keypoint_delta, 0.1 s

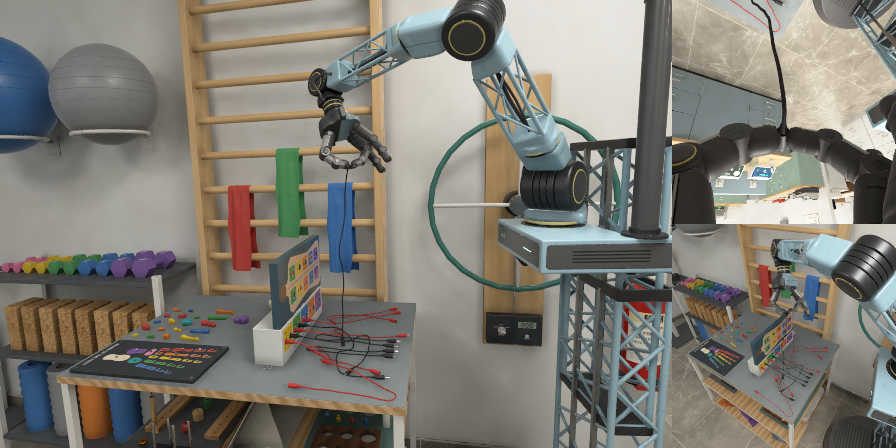R 41 15 1168, 22 86 -45, 95 -10 28, 4, tips 0 -15 158, 30 96 175, 0 12 161, -30 95 176. Camera 1394, -1 15 99, 100 4 0

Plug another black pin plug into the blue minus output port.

R510468498481497492473498481t500517488i500500500m500473481r500500500
